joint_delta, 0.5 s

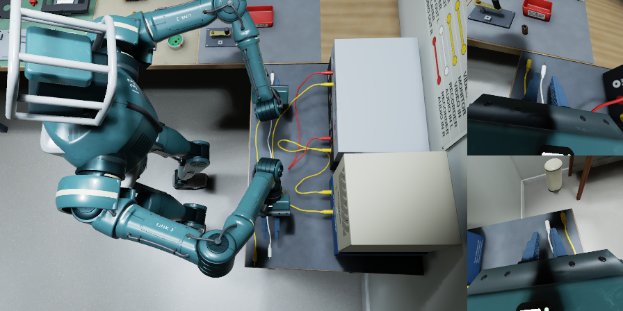R joints 90 22 -119 91 -108 108 159, 461 -249 58, 2 -77 -64, -100 -3 0, 23. L joints 94 20 -123 93 76 -106 -19, 457 244 63, 3 76 -64, 100 -4 0, 22. Torso joints 421. Base. Camera 482 -385 1239, -11 30 -95, 99 4 -10

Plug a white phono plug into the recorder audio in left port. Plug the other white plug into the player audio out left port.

R486497501477507499509500 L479496499474499506508500 B500500500
